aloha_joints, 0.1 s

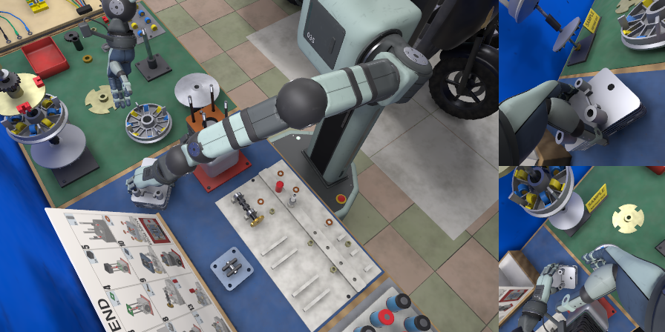R joints 123 23 52 74 38 -33 62, 634 -76 213, 16 88 -46, 32 -48 -82, 81, tips 13 -10 103, 17 88 105, 4 90 105, -11 91 102. L joints 110 6 25 69 4 -10 -33, 655 71 30, -1 -6 -100, -88 47 -2, 81, tips 14 10 103, 17 -90 104, 3 -88 105, -10 -90 102. Torso joints 718. Base. Camera 651 533 880, -26 -41 -88, -88 47 4
[1.922, 0.103, 0.440, 1.201, 0.076, -0.179, -0.571, 1.00, 0.014, 0.010, 0.103, 0.017, -0.090, 0.104, 0.003, -0.088, 0.105, -0.010, -0.090, 0.102, 2.147, 0.400, 0.914, 1.295, 0.670, -0.574, 1.077, 1.00, 0.013, -0.010, 0.103, 0.017, 0.088, 0.105, 0.004, 0.090, 0.105, -0.011, 0.091, 0.102, 0.718, 0.000, 0.000, 0.000]

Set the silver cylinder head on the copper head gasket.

[1.929, 0.129, 0.482, 1.256, 0.154, -0.104, -0.419, 0.88, 0.020, -0.014, 0.107, 0.016, -0.078, 0.107, 0.003, -0.076, 0.106, -0.012, -0.084, 0.103, 2.147, 0.399, 0.914, 1.295, 0.671, -0.573, 1.078, 1.00, 0.013, -0.011, 0.103, 0.017, 0.089, 0.104, 0.004, 0.089, 0.105, -0.011, 0.091, 0.102, 0.718, 0.000, 0.000, 0.000]
